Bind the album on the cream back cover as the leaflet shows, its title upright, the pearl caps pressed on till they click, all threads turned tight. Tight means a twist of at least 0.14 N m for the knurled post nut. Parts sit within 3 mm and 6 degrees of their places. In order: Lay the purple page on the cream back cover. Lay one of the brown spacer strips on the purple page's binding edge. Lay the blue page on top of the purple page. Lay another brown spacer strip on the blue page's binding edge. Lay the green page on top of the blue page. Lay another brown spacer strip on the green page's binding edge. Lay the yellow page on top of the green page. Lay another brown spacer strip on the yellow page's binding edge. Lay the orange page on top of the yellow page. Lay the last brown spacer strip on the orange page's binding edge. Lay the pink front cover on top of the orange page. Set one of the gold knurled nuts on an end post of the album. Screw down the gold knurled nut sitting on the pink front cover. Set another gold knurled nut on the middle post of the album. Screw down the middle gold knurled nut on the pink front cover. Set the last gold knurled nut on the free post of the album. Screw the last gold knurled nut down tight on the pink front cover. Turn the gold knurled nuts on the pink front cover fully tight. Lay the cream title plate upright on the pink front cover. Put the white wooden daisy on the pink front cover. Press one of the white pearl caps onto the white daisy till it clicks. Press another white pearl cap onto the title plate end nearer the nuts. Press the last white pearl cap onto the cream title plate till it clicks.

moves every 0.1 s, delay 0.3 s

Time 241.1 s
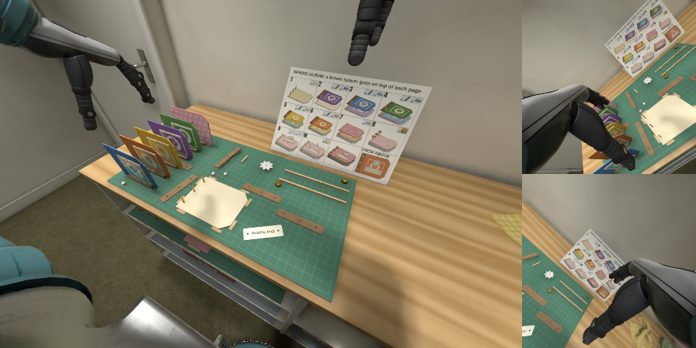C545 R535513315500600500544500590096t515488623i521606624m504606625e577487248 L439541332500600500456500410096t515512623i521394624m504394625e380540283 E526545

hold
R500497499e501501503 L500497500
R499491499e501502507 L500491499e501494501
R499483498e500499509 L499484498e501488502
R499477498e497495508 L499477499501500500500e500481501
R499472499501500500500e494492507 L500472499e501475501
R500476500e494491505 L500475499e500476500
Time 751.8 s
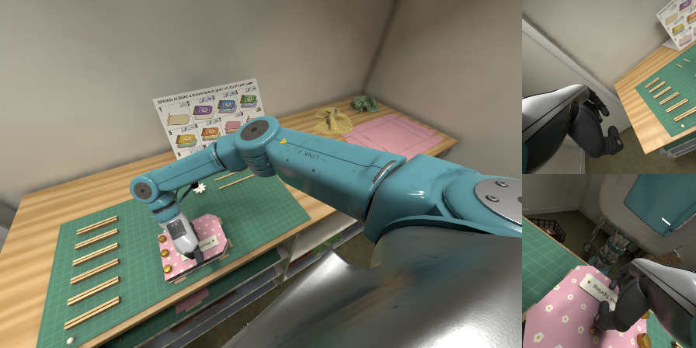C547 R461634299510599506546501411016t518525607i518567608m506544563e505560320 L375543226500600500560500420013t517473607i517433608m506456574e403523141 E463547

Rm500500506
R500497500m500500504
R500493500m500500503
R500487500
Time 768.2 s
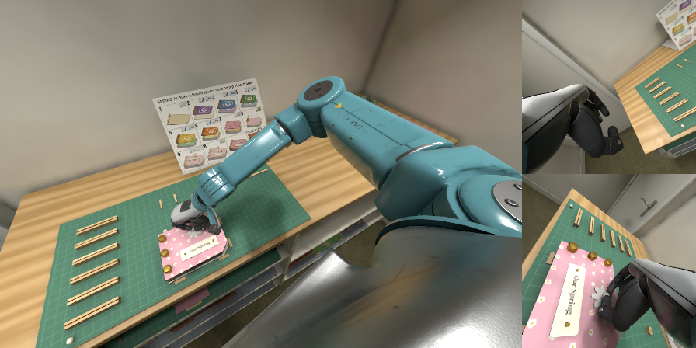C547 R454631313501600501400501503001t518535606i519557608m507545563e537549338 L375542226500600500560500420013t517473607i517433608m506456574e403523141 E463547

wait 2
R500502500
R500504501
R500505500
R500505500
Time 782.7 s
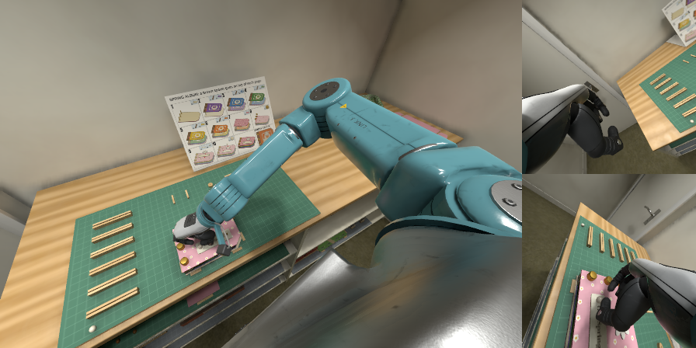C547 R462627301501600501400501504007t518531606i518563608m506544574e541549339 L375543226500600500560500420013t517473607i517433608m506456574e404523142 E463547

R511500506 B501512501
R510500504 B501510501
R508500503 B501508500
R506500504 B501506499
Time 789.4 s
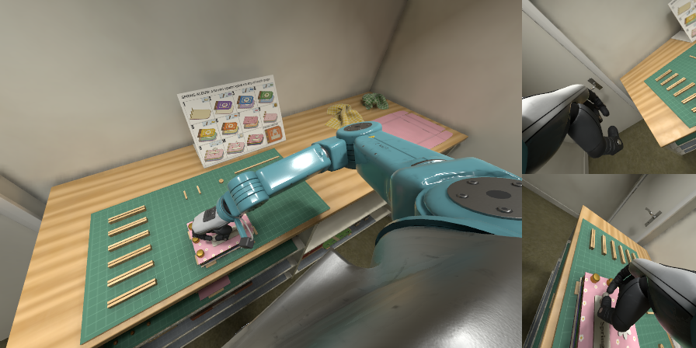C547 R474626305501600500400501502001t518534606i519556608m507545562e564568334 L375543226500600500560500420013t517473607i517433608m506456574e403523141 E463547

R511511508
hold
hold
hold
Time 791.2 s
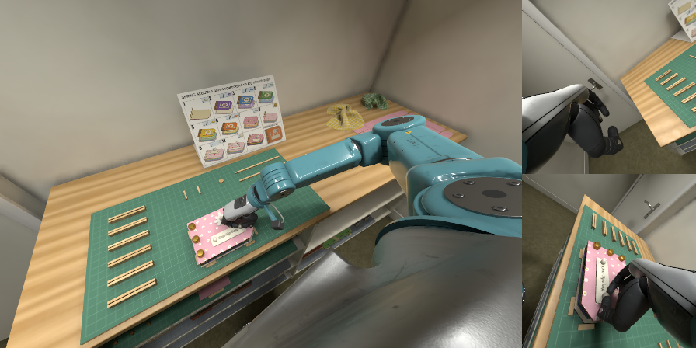C547 R488632315502600500400502503001t518534606i519556608m507545562e580564331 L375543226500600500560500420013t517473607i517433608m506456574e403523141 E463547

hold
R500508500500500499500
hold
hold
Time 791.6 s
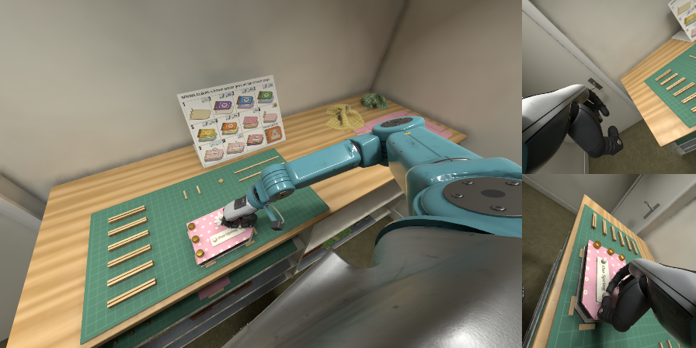C547 R488633316501600500400501502002t518534606i520556607m507545562e579564331 L375543226500600500560500420013t517473607i517433608m506456574e403523142 E463547

R500505500
R500502500
R500500500
R500498500
hold
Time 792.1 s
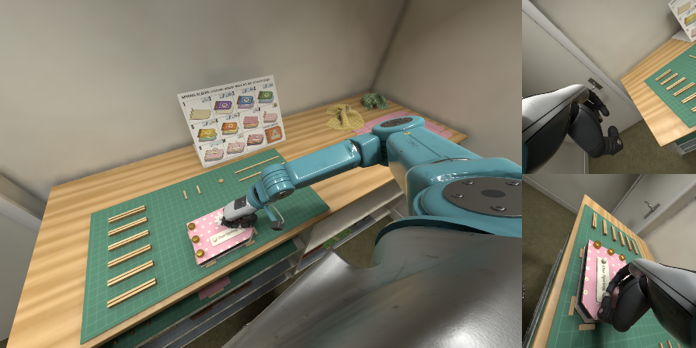C547 R488633316501600501400501502002t518534606i520556607m507545562e579564331 L375543226500600500560500420013t517473607i517433608m506456574e403523142 E463547

hold
hold
hold
hold
Rt500504498i500496498
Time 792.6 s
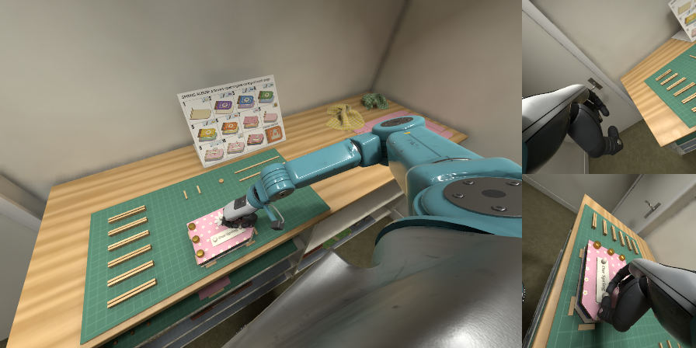C547 R488633315502600500400502502001t518534607i520556608m507545562e580564331 L375543226500600500560500420013t517473607i517433608m506456574e403523141 E463547

Rt500499500i500499500
Ri500501500
Rt500498500i500502500
Rt500497500i500503500
Rt500496500i500505500m500500501
Rt500499500i499505500m500499505
Rt500501500m500499506
R500498500m500500506
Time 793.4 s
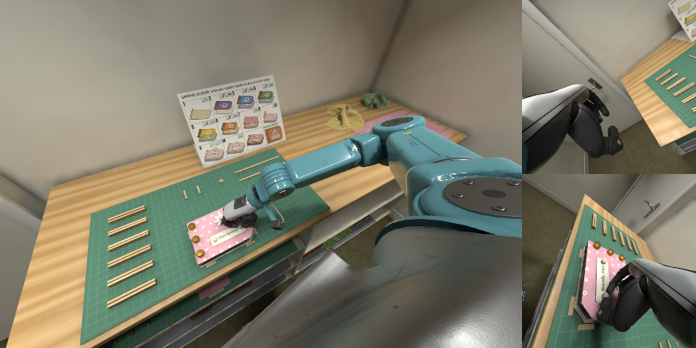C547 R488633315502600501400502502006t518531607i519558608m507545562e580564331 L375543226500600500560500420013t517473607i517433608m506456574e403523141 E463547

R500495500m500500506
R500491500m500500505
R500486499
R500487499m500500502e501491503
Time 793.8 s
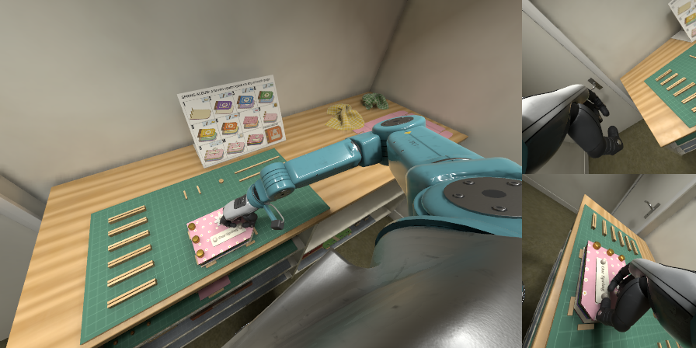C547 R488632315502600501400502502007t518531607i518563608m507544569e580564331 L375543226500600500560500420013t517473607i517433608m506456574e403523141 E463547

R500493500
hold
hold
R508490506t500498500i499502500
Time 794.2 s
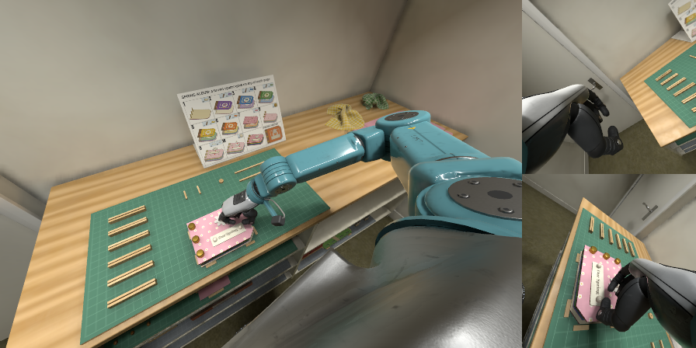C547 R488627315502600501400502502007t518531607i518563608m507544574e580561332 L375543226500600500560500420013t517473607i517433608m506456574e403523141 E463547

R517478513t499492500i498508500
R524468518t499487501i498513499
R527464520t498489501i499512499
R524468518t498493500
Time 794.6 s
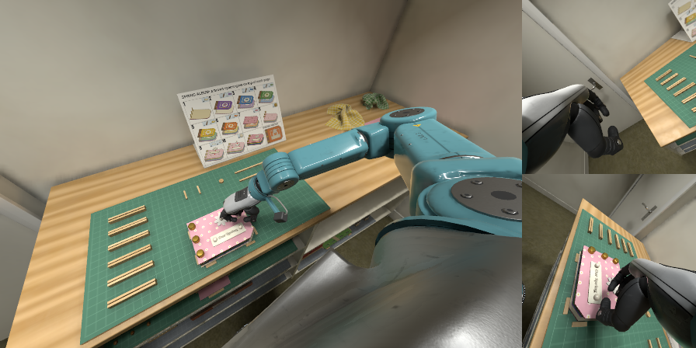C547 R491624317502600501400502502009t518530607i518564608m507544574e582559332 L375543226500600500560500420013t517473607i517433608m506456574e403523141 E463547

R518476514
R510488508t500498499
R504496503t501499500
hold
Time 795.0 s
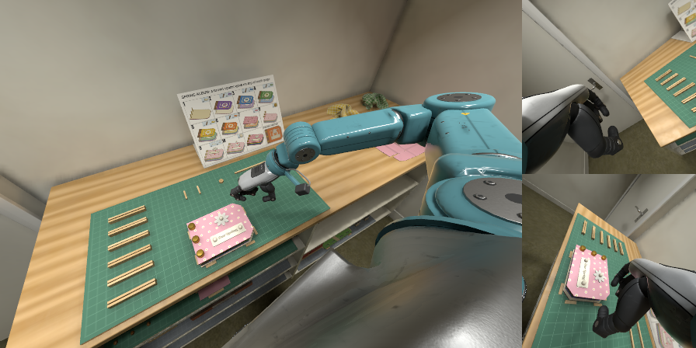C547 R501610325501600501400501502028t515517607i516577607m507544574e594549327 L375542226500600500560500420013t517473607i517433608m506456574e403523141 E463547

hold
hold
hold
hold
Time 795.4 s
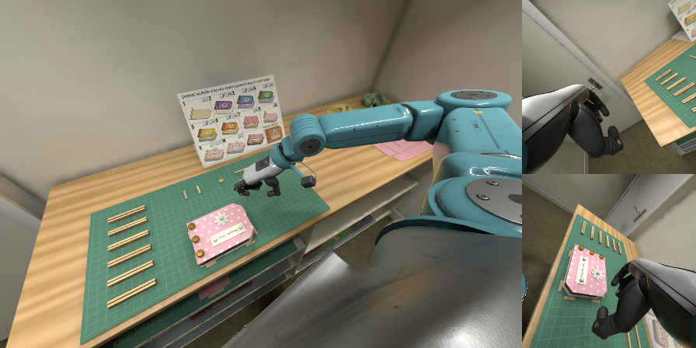C547 R503608326502600500400502502030t516516607i516578607m507544574e597547325 L375542226500600500560500420013t517473607i517433608m506456574e403523141 E463547

hold
hold
hold
hold
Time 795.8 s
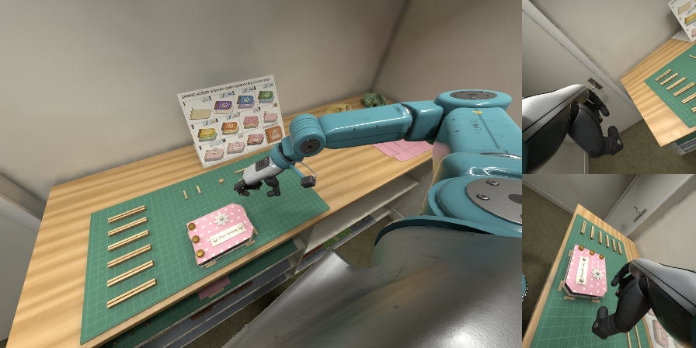C547 R503608326502600500400502502030t516516607i516578607m507544574e597547325 L375543226500600500560500420013t517473607i517433608m506456574e403523141 E463547

hold
hold
hold
hold
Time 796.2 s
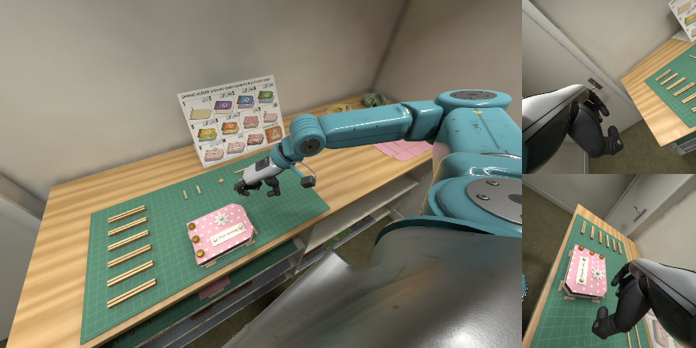C547 R503608326502600500400502502030t516516607i516578607m507544574e597547325 L375543226500600500560500420013t517473607i517433608m506456574e403523141 E463547

done
